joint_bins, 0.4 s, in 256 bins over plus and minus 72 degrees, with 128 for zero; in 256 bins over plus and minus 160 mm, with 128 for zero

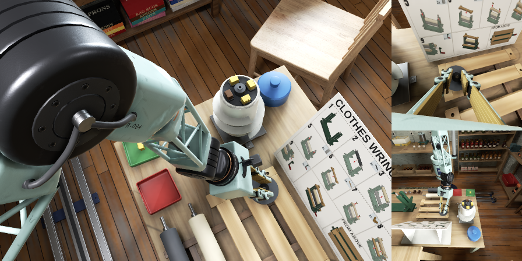R joints -16 50 120 -126 23 -17, 811 118 57, 46 -19 -87, -39 -92 0, 28. Torso joints 152. Camera 599 -61 1034, 10 40 -91, 90 -42 -8

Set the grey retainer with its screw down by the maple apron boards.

128 128 128 128 128 128 65 128
